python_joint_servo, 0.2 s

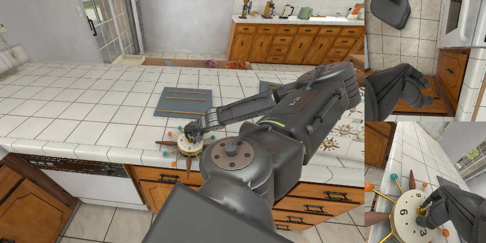R joints 69 120 -110 126 36 -25 56, 270 -493 67, -1 0 -100, 96 -27 -1, 16, tips 12 19 104, 13 60 106, 5 37 62, -8 33 54, -18 32 50. L joints 11 97 -30 83 73 -62 -110, 381 714 171, 29 85 -44, 16 41 90, 21, tips 10 -18 104, 17 -47 105, 0 -56 107, -8 -34 51, -18 -31 46. Torso joints 848. Base. Head -62 43. Camera 89 -73 604, 35 -64 -68, -88 -47 0
right.servo_j([1.204, 2.091, -1.921, 2.202, 0.631, -0.429, 0.985])
right.gripper.move(0.016)
right.move_thumb(0.012, 0.019, 0.104)
right.move_index(0.013, 0.060, 0.106)
right.move_middle(0.005, 0.037, 0.062)
right.move_ring(-0.008, 0.033, 0.054)
right.move_little(-0.018, 0.032, 0.050)
left.servo_j([0.192, 1.701, -0.521, 1.444, 1.275, -1.079, -1.921])
left.gripper.move(0.021)
left.move_thumb(0.010, -0.018, 0.104)
left.move_index(0.017, -0.047, 0.105)
left.move_middle(0.000, -0.056, 0.107)
left.move_ring(-0.008, -0.034, 0.051)
left.move_little(-0.018, -0.031, 0.046)
torso.move(0.848)
base.move(0.000, 0.000, 0.000)
head.move(-1.078, 0.750)

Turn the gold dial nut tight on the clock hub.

right.servo_j([0.894, 2.057, -1.739, 2.117, 0.842, -0.125, 0.666])
right.move_index(0.013, 0.059, 0.106)
right.move_middle(0.005, 0.037, 0.063)
right.move_ring(-0.008, 0.034, 0.055)
right.move_little(-0.017, 0.033, 0.049)
left.servo_j([0.192, 1.701, -0.522, 1.444, 1.275, -1.077, -1.920])
left.move_ring(-0.008, -0.034, 0.052)
left.move_little(-0.017, -0.032, 0.046)
